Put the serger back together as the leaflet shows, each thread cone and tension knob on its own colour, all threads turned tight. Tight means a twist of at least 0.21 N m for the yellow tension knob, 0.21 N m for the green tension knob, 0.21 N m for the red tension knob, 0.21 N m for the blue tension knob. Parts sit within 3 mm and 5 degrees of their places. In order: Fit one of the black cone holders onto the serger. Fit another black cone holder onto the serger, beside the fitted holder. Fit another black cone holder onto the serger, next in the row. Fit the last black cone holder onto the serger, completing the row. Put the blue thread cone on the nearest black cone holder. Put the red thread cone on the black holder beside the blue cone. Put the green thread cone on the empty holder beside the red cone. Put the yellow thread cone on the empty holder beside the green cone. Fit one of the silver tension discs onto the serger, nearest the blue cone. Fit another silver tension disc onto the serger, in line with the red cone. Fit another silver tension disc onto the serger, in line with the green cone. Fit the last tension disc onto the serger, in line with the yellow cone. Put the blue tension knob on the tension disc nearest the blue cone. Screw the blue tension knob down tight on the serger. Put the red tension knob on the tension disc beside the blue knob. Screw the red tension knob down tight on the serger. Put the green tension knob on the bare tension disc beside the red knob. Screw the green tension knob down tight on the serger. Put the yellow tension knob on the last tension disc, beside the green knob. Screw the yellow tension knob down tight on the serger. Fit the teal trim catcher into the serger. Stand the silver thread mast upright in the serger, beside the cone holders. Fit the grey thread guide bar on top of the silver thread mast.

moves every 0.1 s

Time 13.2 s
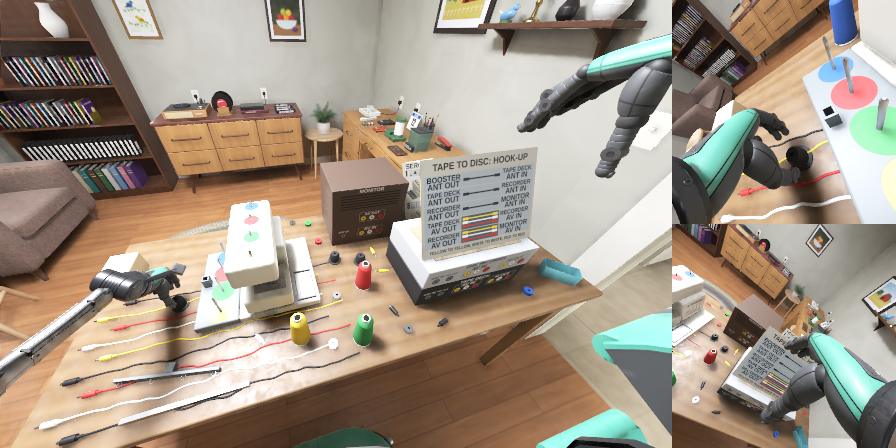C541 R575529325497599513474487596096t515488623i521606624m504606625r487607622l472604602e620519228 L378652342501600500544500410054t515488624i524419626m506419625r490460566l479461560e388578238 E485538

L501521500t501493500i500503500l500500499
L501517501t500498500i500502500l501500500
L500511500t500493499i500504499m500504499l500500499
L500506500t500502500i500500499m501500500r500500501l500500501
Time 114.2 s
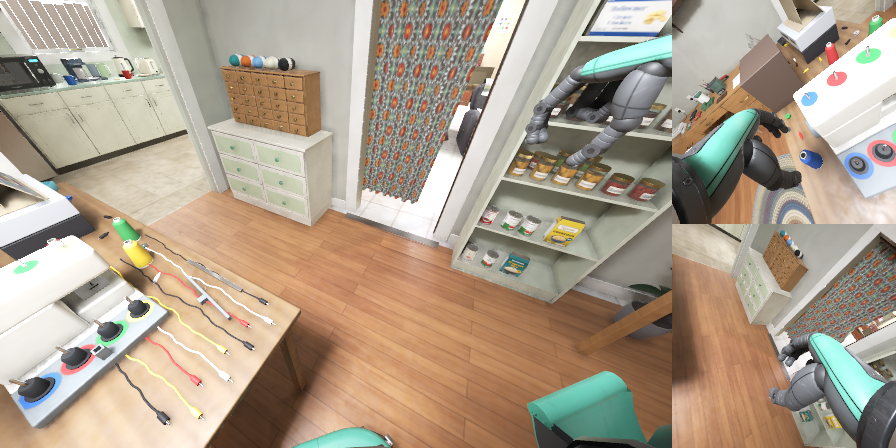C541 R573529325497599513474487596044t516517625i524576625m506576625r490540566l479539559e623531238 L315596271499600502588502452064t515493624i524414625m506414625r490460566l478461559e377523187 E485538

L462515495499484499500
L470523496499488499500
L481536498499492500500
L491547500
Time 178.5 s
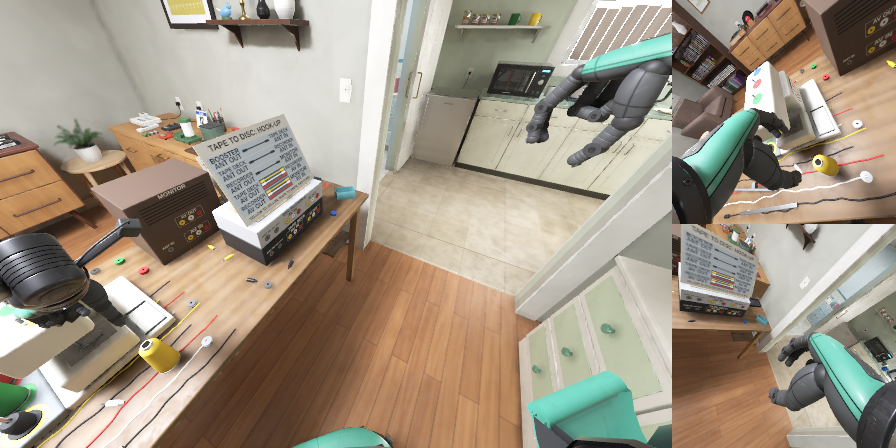C541 R573529325497599513474487596044t516517625i524576625m506576625r490540566l479539559e623531238 L390605301499600499594500467064t515492624i523414626m506413626r490460566l478461559e371546220 E485538

L500554500e503512508
L500549499501500500500
L500538500
L500526500
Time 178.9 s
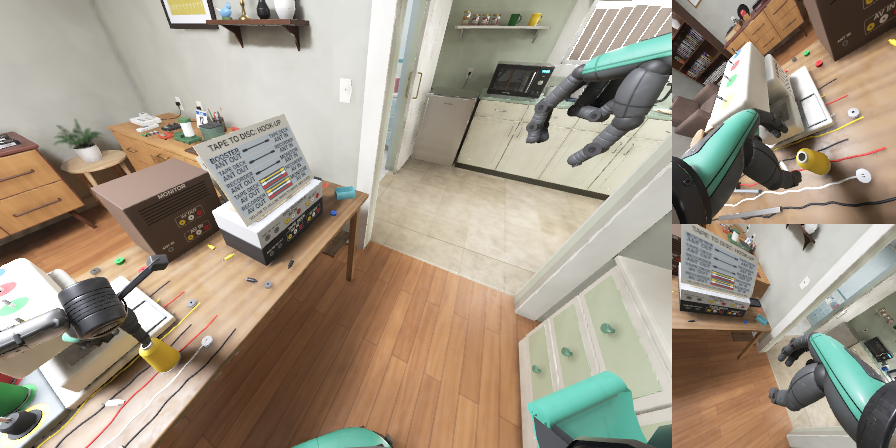C541 R573529325497599513474487596044t516517625i524576625m506576625r490540566l479539559e623531238 L390625301500600500594500467064t515492624i523414626m506413626r490460566l478461559e372551223 E485538

L500513500
L500504499
hold
hold
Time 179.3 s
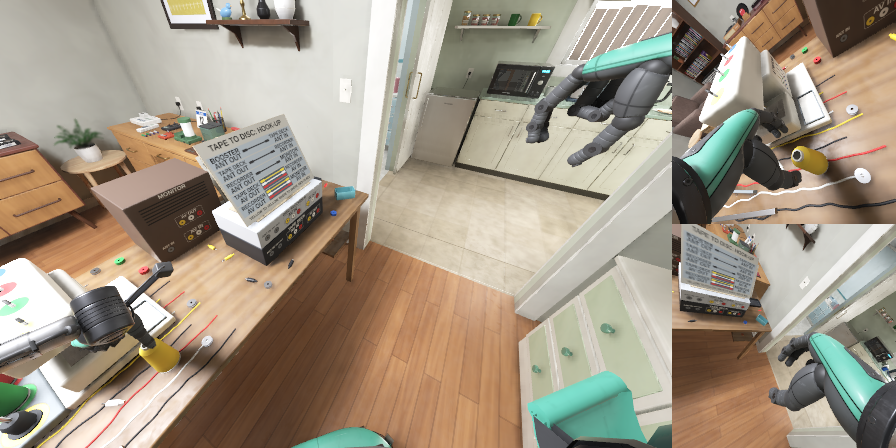C541 R573529325497599513474487596044t516517625i524576625m506576625r490540566l479539559e623531238 L390628301500600500594500467064t515492624i523414626m506413626r490460566l478461559e373553224 E485538

hold
hold
L499499500
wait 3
L500506500
L500513500
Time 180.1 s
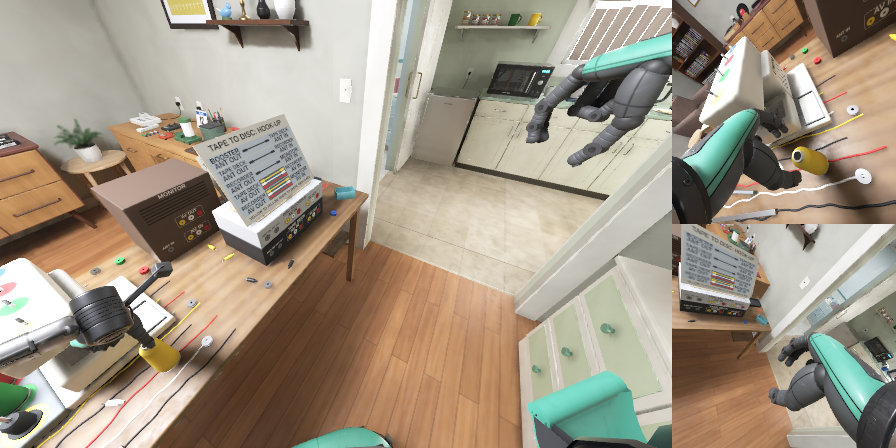C541 R573529325497599513474487596044t516517625i524576625m506576625r490540566l479539559e623531238 L390629301500600500594500467064t515492624i523414626m506413626r490460566l478461559e373553224 E485538

L501520501
L501524501t500497500i500502500m500503500
L501525500i500501500m500502499
L501521500t500490500i500504500m500505499r500500498l501500499
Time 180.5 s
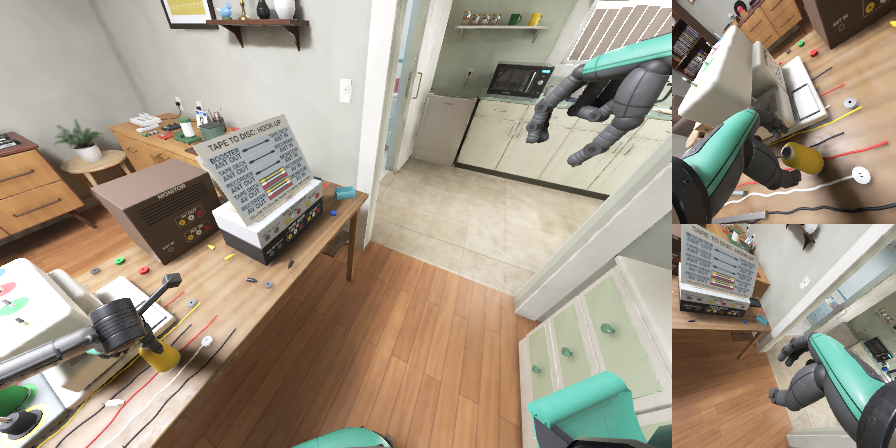C541 R573529325497599513474487596044t516517625i524576625m506576625r490540566l479539559e623531238 L390639302500600500594500467061t515491624i523415626m506415626r490460566l478461559e374557226 E485538

L501514500t500499500i500501500m500501500r500501500l500500501
L500508500t500493500i500504500m500504500r500500499l500500499
Lt500504500i500501500m501499500r500500501l500500501
hold
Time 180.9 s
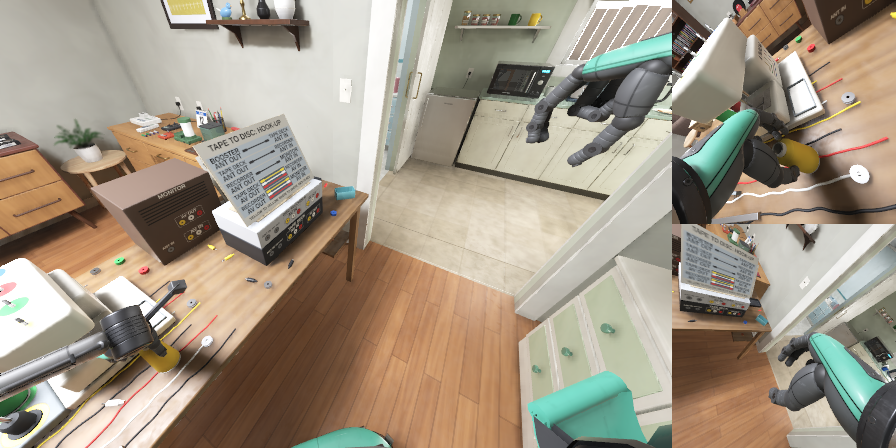C541 R573529325497599513474487596044t516517625i524576625m506576625r490540566l479539559e623531238 L391643302500600500594500467052t515485625i523418626m506418625r490460565l478461559e375559227 E485538

Li500499500m500498500
hold
Lt500497500i500503500m500503500
Lt500495500i500505500m500505500
Lt500495500m500505500
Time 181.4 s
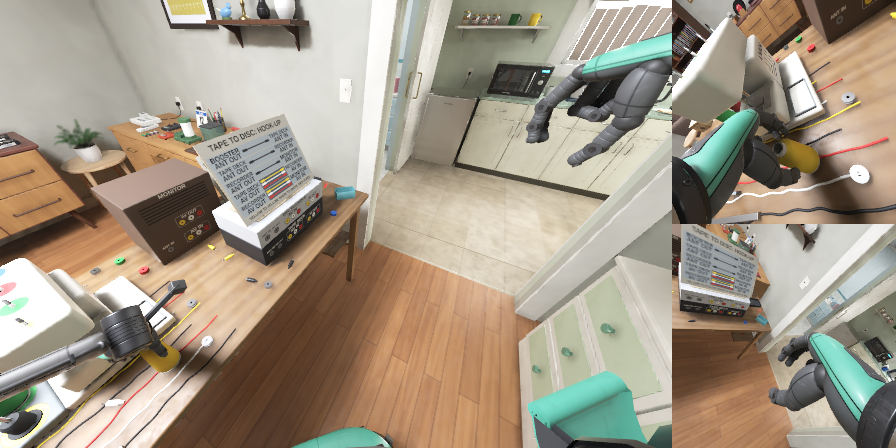C541 R573529325497599513474487596044t516517625i524576625m506576625r490540566l479539559e623531238 L391643301500600500594500467053t515487625i523420626m506419625r490460566l479461560e375559227 E485538

Lt500496500i500505500m500505500
Lt500496500i500505500m500505500
Lt500496500i500505500m500505500
Lt500496500i500506500m500505500
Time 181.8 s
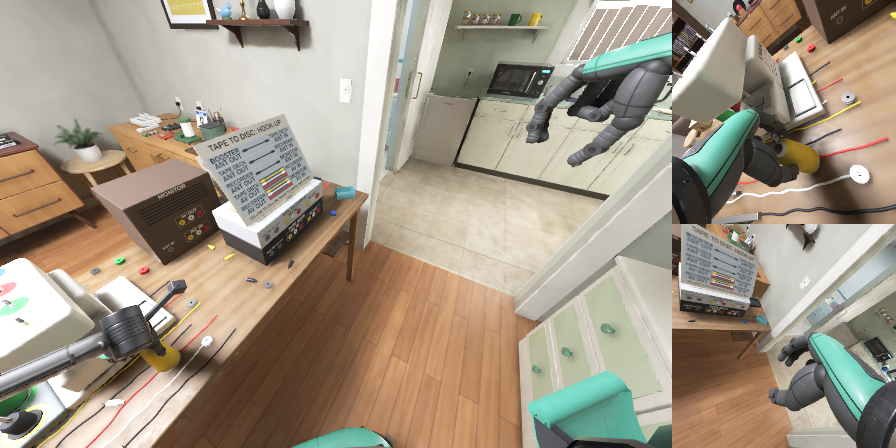C541 R573529325497599513474487596044t516517625i524576625m506576625r490540566l479539559e623531238 L390643301500600500594500467042t515482625i523426626m506425625r490460566l479461560e375559227 E485538

Lt500496500i500506500m500505500
Lt500501500i500506500m500505500
Li500500499m500505500
Lt500491499i500504499m500502499r500500499l500500499
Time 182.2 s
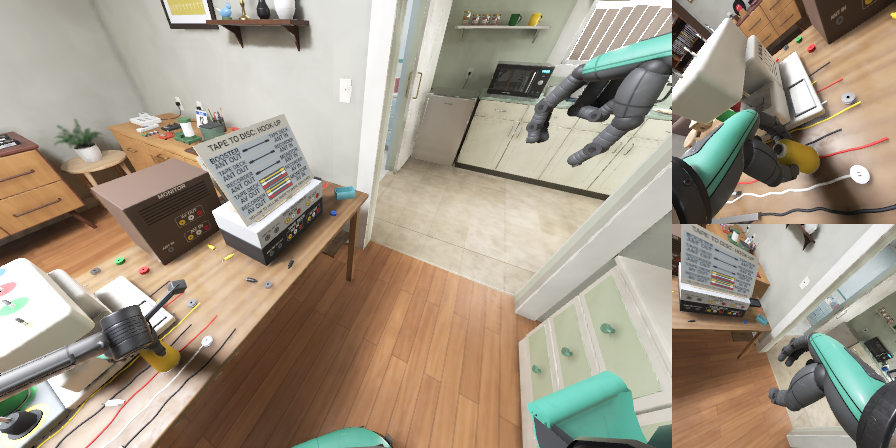C541 R573529325497599513474487596044t516517625i524576625m506576625r490540566l479539559e623531238 L390643302500600500594500467038t515484625i524431626m506430625r490460566l479461560e375559227 E485538

Lt501482496i499506498m500504498r500500497l500500497
Lt501479495i499509498m500505497l501500497
L500500500t501485497i499508498m500506498r500500497
Li499509498r500500497l501499498
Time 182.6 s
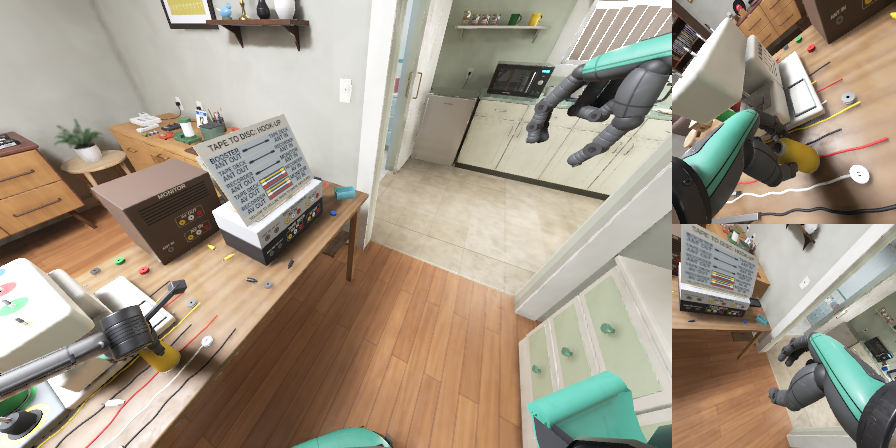C541 R573529325497599513474487596044t516517625i524576625m506576625r490540566l479539559e623531238 L390643302500600500594500467035t515480624i524430625m506429625r490460562l479460556e375559227 E485538

Ll500500498
Lt501485497m500507498r500500497l500500498
L499499500i499509498r500500497l500500498
L500495500t502484497i499510498l500499498
L500489500r500499497l500499498
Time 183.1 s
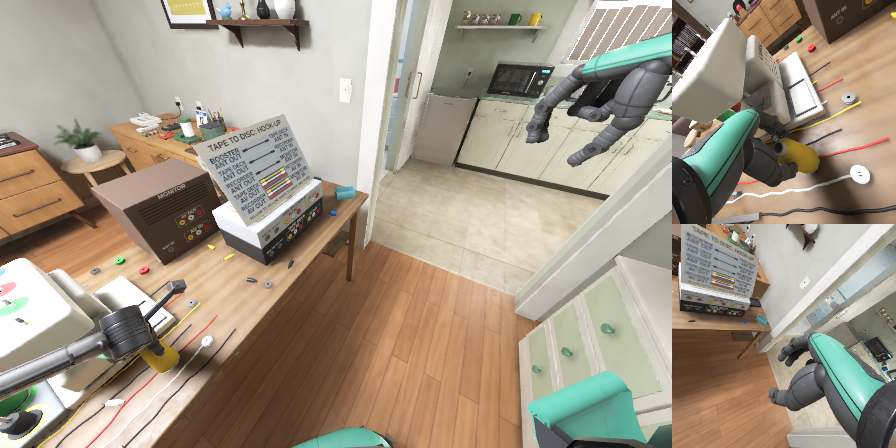C541 R573529325497599513474487596044t516517625i524576625m506576625r490540566l479539559e623531238 L390642301500600500594500467035t515480624i524430625m506429625r490460559l479460553e375558226 E485538

L499477499i498510498m500508498l500499498
L497465498500501500500t501483497
L494454497500503500500t501481495i498511497r499499499l500499499e492477485
L493448495500505500500t502480495m500508497
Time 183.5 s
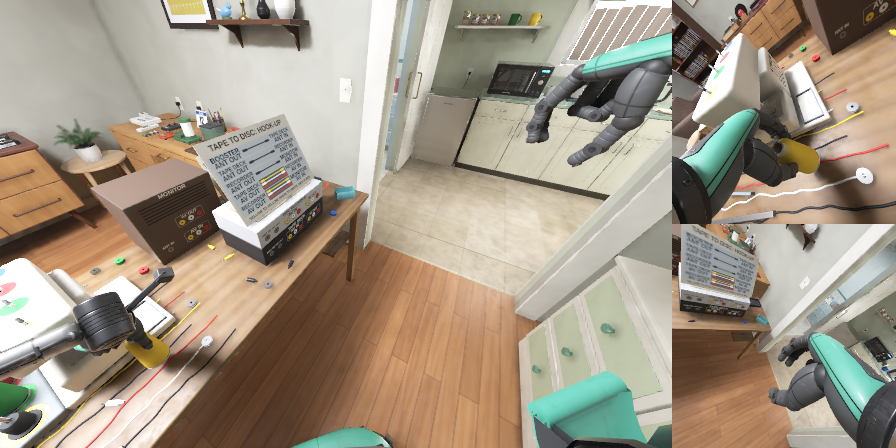C541 R573529325497599513474487596044t516517625i524576625m506576625r490540566l479539559e623531238 L389629301500600500594500465035t515480624i524431625m506430625r490459557l478459552e372552222 E485538

L492445494500505500500r499498499
L492444494499505500500
L491444495499505500500
L491444494500506500500
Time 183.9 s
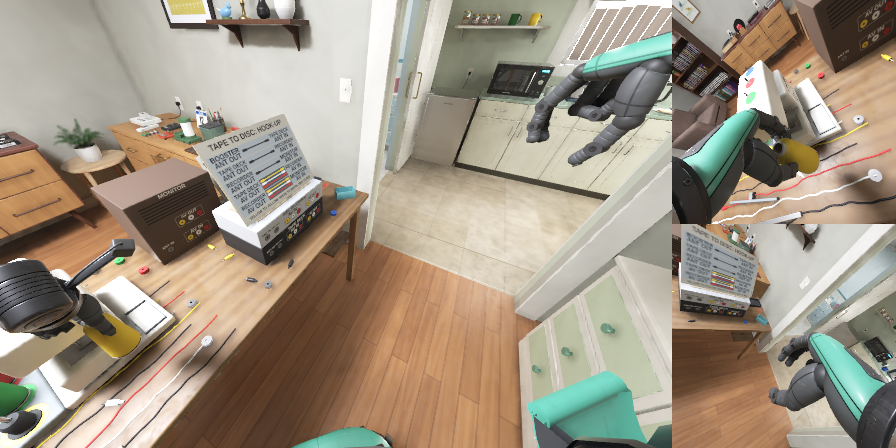C541 R573529325497599513474487596044t516517625i524576625m506576625r490540566l479539559e623531238 L386605299499600500591501458035t516480624i524431625m506430625r490457556l478458551e370543213 E485538

L491444494500506499500
L491445494500505499500
L491447494500506500500
L489451493500507500500
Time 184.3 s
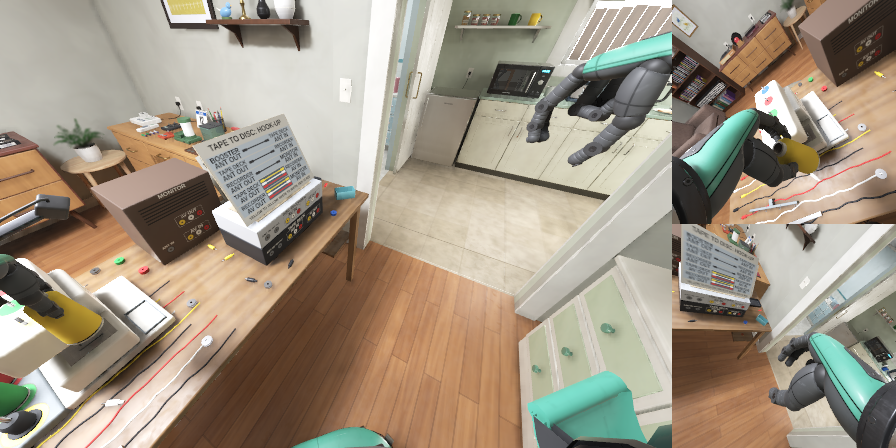C541 R573529325497599513474487596044t516517625i524576625m506576625r490540566l479539559e623531238 L382582296500600501587501450035t516480624i524431625m506430625r490457556l478458551e371537204 E485538

L484461490499510500500
L479473487499512500500
L473486484500515500500
L470494481501518500500e514493458
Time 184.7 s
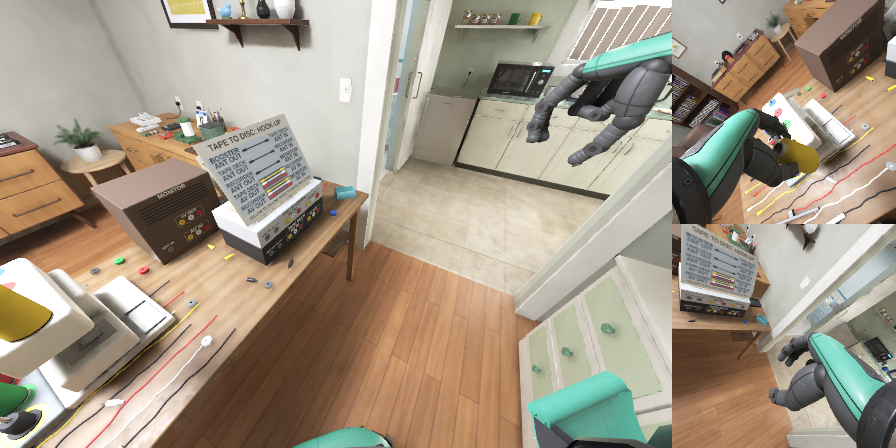C541 R573529325496599513474487596044t516517625i524576625m506576625r490540566l479539559e623531238 L373570291500600500577500436035t516480624i524431625m506430625r490457556l478458551e373532192 E485538

L468499480501519500500
L468499480501520500500
L468500480500520500500
L468501481500519500500
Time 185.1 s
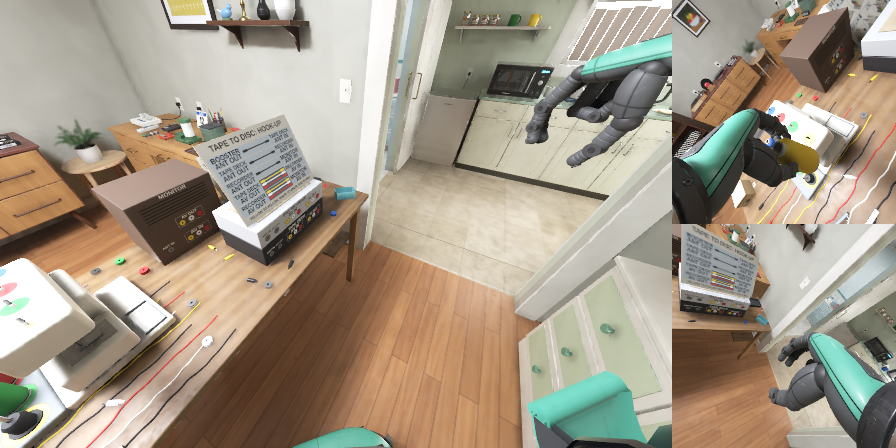C541 R573529325497599513474487596044t516517625i524576625m506576625r490540566l479539559e623531238 L360570283500600500556500417035t516480624i524431625m506430625r490457556l478458551e380531178 E485538

L470506482501518500500
L472513483501517501500
L476525485500515501500
L480536488500512500500
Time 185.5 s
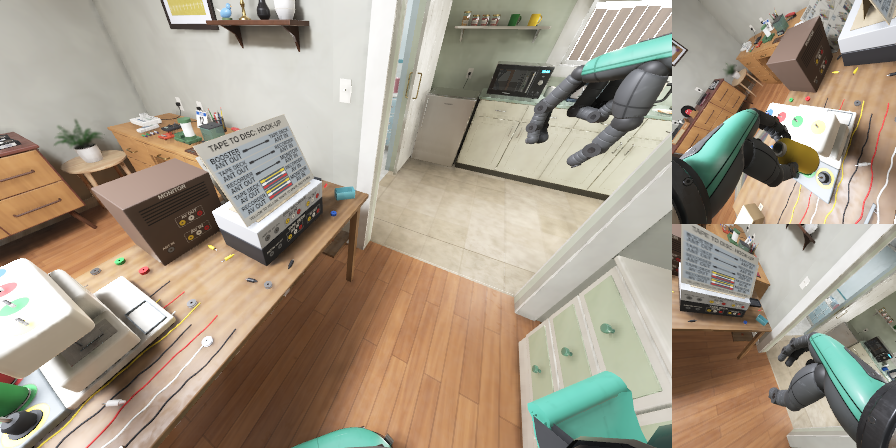C541 R573529325496599513474487596044t516517625i524576625m506576625r490540566l479539559e623531238 L348576276500600501534501406035t516480624i524431625m506430625r490457556l478458551e383531173 E485538

L483546490500510500500e500508499
L484551491500509501500
L486550492500509501500
L487546492500508500500
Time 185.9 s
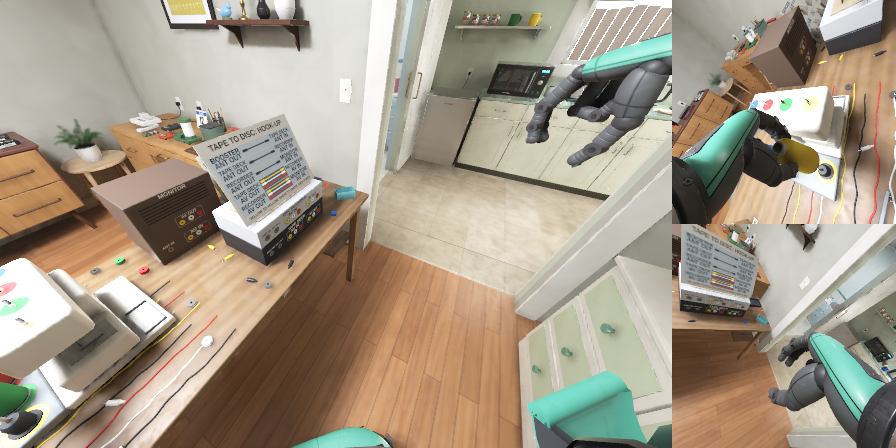C541 R573529325497599513474487596044t516517625i524576625m506576625r490540566l479539559e623531238 L342594272500600501522501402035t516480624i524431625m506430625r490457556l478458551e382533174 E485538

L490535494500506500500
L493523496500504501500
L497511498
hold
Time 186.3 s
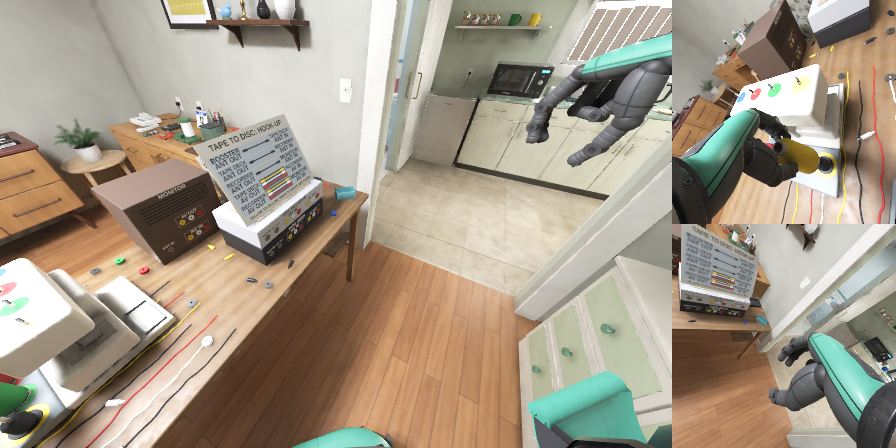C541 R573529325497599513474487596044t516517625i524576625m506576625r490540566l479539559e623531238 L338608270500600501514501401035t516480624i524431625m506430625r490457556l478458551e380535177 E485538

Lt500480495
hold
L501500500
L501503500
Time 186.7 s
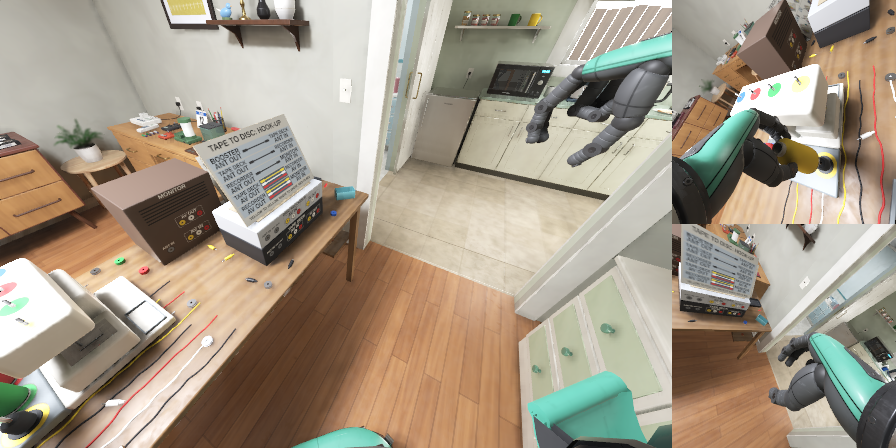C541 R573529325497599513474487596044t516517625i524576625m506576625r490540566l479539559e623531238 L338608270500600501514501401035t514480624i524431625m506430625r490457556l478458551e380535177 E485538

L502506500501500499500
L502510500t502481496
L501513501
L501514500500500499500
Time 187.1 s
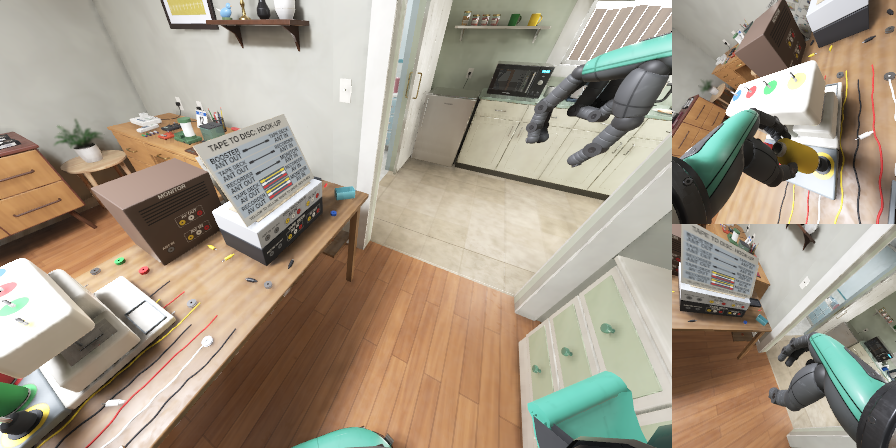C541 R573529325497599513474487596044t516517625i524576625m506576625r490540566l479539559e623531238 L339612270501600501514501401035t515480624i524431625m506430625r490457556l478458551e380535178 E485538

L500510500
L500505500
hold
hold
L501501500
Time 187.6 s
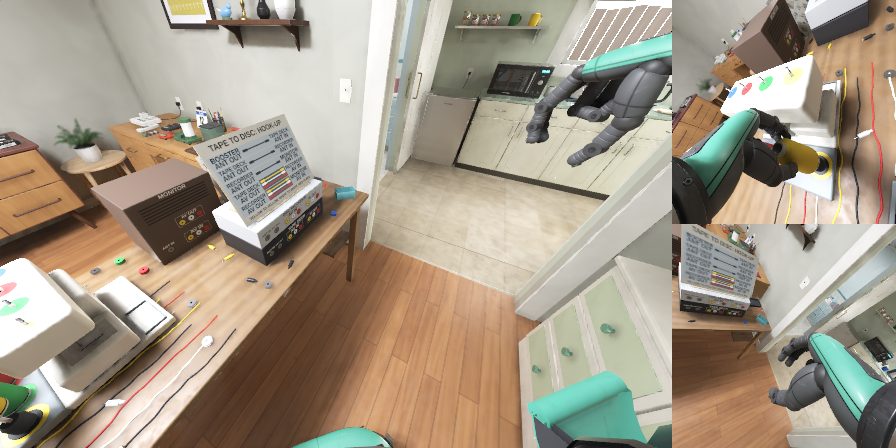C541 R573529325497599513474487596044t516517625i524576625m506576625r490540566l479539559e623531238 L339615270501600502514501401035t515480624i524431625m506430625r490457556l478458551e379536179 E485538

L500502500
L500504500
L500505500499500501500t503480496
L501508500
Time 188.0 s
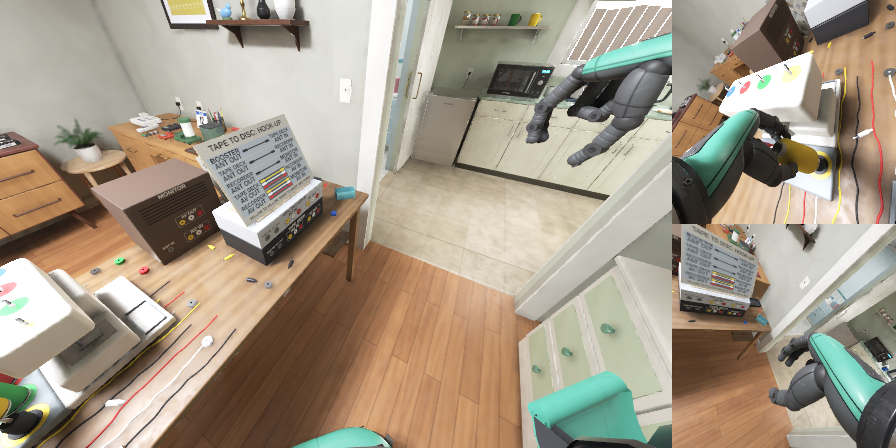C541 R573529325497599513474487596044t516517625i524576625m506576625r490540566l479539559e623531238 L339617270501600501514501401035t515480624i524431625m506430625r490457556l478458551e379536179 E485538

L501512500
L500517500
L499522500
L499524500
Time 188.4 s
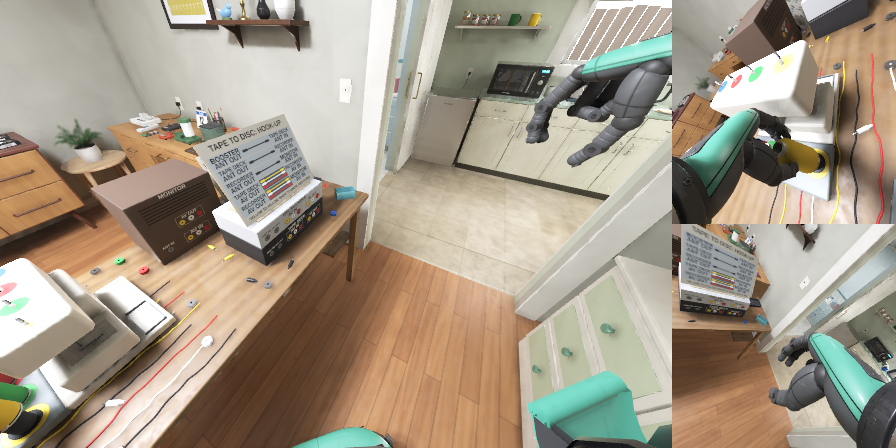C541 R573529325497599513474487596044t516517625i524576625m506576625r490540566l479539559e623531238 L339624269501600501514501401035t516480624i524431625m506430625r490457556l478458551e377537182 E485538

L500524500
L500521500
L500516500
L501510500
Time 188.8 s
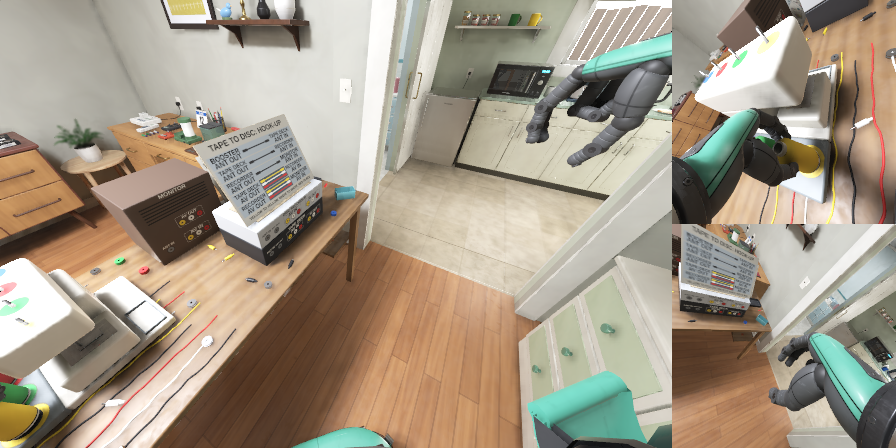C541 R573529325497599513474487596044t516517625i524576625m506576625r490540566l479539559e623531238 L339633269501600501514501401035t516480624i524431625m506430625r490457556l478458551e376538186 E485538

L500506500
hold
hold
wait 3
L501500499
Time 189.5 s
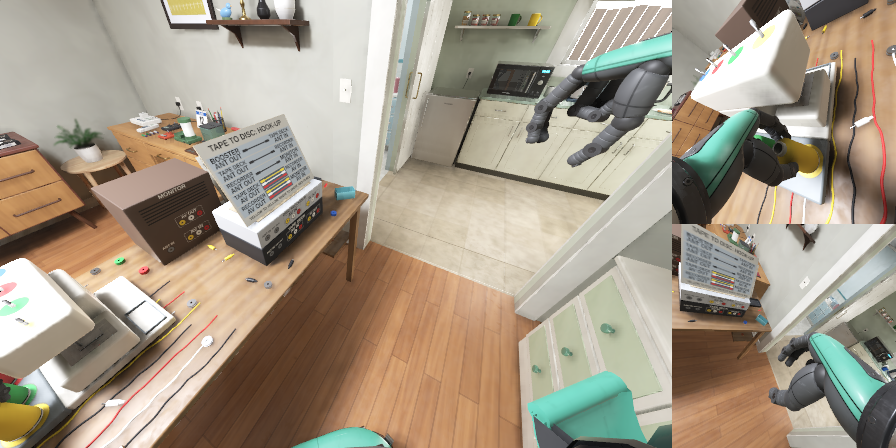C541 R573529325497599513474487596044t516517625i524576625m506576625r490540566l479539559e623531238 L339635270500600501514501401035t516480624i524431625m506430625r490457556l478458551e375539187 E485538

hold
L501500500
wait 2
Lt500485497i499509498m500506498
Lt500495499i500503499m500502499
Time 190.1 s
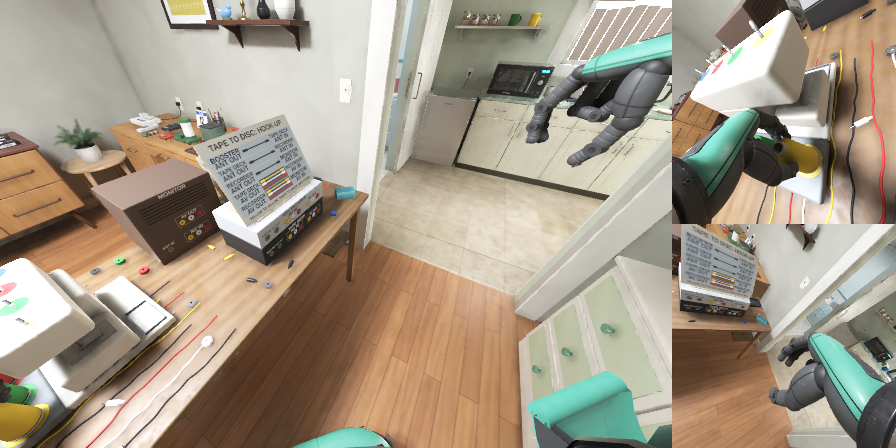C541 R573529325497599513474487596044t516517625i524576625m506576625r490540566l479539559e623531238 L339635269500600501514501401035t516480624i524431625m506430625r490457556l478458551e375538187 E485538

Lt500501500i500499500m500499500
Li500499500m500499500
Lt500501500i500498500m500498500
Lt500502500i500498500m500498500
Lt500505500i499493500m500494500r500501501l500501501
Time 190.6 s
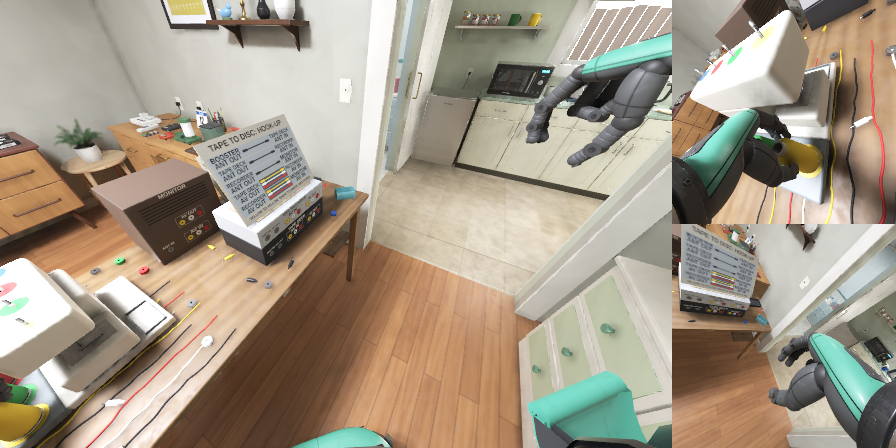C541 R573529325497599513474487596044t516517625i524576625m506576625r490540566l479539559e623531238 L339635269500600501514501401040t515482624i524428625m506427625r490457556l478458551e375538187 E485538

Lt500507500i499491500m500491500r501503503l500500503
L500500500t500504500m500493500r500502506l500501504
Lr500501504l501503504
Lr500500503l501502504
